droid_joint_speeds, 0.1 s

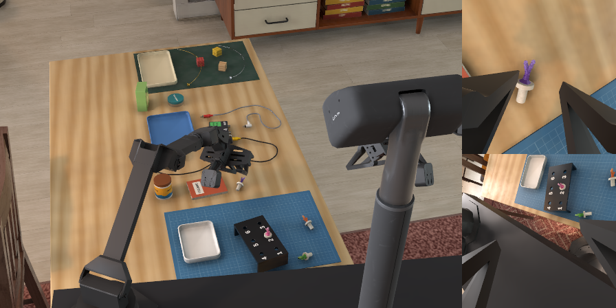R joints 56 -14 113 20 40 -167, 253 -98 1071, 18 67 -72, 59 -66 -47, 66. L joints 28 53 61 22 44 164, 594 132 787, 23 -41 -88, -54 -81 23, 35. Camera -881 284 2050, 78 -7 -63, -10 -100 -1

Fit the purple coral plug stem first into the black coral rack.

[0.00, 0.00, 0.00, 0.00, 0.00, 0.00, 0.00, 0.00, 0.15, 0.04, 0.05, -0.24, -0.05, 0.47]
